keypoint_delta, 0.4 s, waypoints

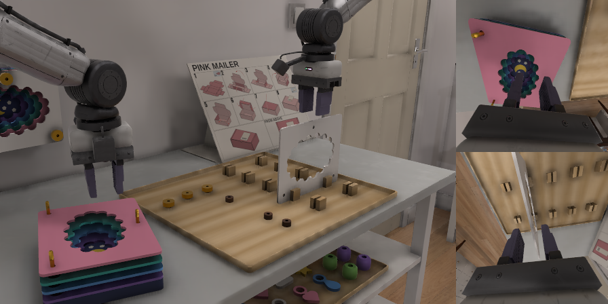R 190 198 974, 0 100 0, -67 0 74, 34. L -206 277 706, 1 100 0, 93 -1 38, 31. Base. Camera 400, 0 29 96, 100 0 0

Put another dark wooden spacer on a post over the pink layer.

R500500500 L608518608497501499497500499 B500500500
